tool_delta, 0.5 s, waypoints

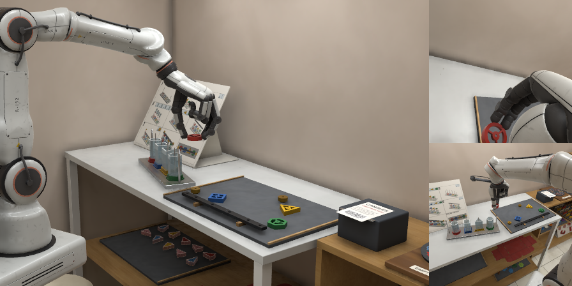R -55 384 1706, 0 100 -1, 100 0 4, 39, tips 21 33 177, 34 94 178, 9 94 178, -14 60 83, -31 58 76. Base. Camera 1350, 0 24 97, 100 0 0

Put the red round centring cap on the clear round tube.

R662406501501500515485t500506499i499498499m500496499r500500500l501500501 B500500500
